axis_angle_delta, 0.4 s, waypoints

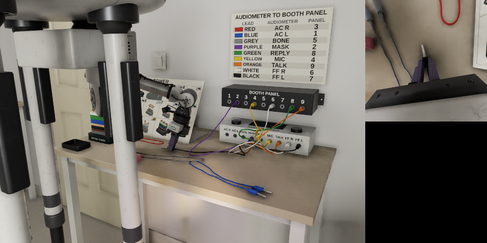R 610 55 20, -5 34 -94, 99 15 0, 12. Base. Camera -361 -603 438, 82 51 -26, 52 -85 -1

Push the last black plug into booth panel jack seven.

position: -3.0 -4.3 4.8; rotation: 0.03 -0.02 -1.00 7.6; gripper: 0.0
